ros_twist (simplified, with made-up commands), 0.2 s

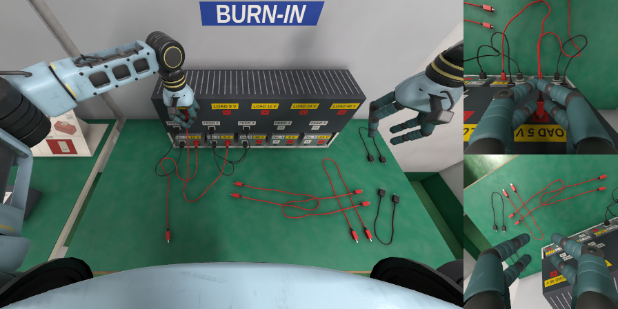R 389 -350 346, 1 0 -100, 42 91 1, 29, tips 18 -23 131, 19 23 131, -19 23 131, -19 -23 131. L 541 152 222, -1 0 -100, 0 100 0, 0, tips 19 0 129, 19 -7 132, -19 -11 130, -19 11 130. Base. Head 0 57. Camera 123 -1 651, 55 0 -84, 0 -100 0

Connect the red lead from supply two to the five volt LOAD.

right_twist: {linear: {x: -0.002, y: 0.000, z: 0.001}, angular: {x: 0.00, y: 0.00, z: 0.00}}
right_gripper: {position: 0.029}
right_thumb: {thumb_x: 0.000, thumb_y: 0.000, thumb_z: 0.000}
right_index: {index_x: 0.000, index_y: 0.000, index_z: 0.000}
right_middle: {middle_x: 0.000, middle_y: 0.000, middle_z: 0.000}
right_ring: {ring_x: 0.000, ring_y: 0.000, ring_z: 0.000}
left_twist: {linear: {x: 0.012, y: 0.002, z: 0.006}, angular: {x: 0.00, y: 0.00, z: 0.00}}
left_gripper: {position: 0.000}
left_thumb: {thumb_x: 0.000, thumb_y: 0.000, thumb_z: 0.000}
left_index: {index_x: 0.000, index_y: 0.000, index_z: 0.000}
left_middle: {middle_x: 0.000, middle_y: 0.000, middle_z: 0.000}
left_ring: {ring_x: 0.000, ring_y: 0.000, ring_z: 0.000}
cmd_vel: {linear: {x: 0.000, y: 0.000}, angular: {z: 0.00}}
head: {pan: 0.00, tilt: 0.00}
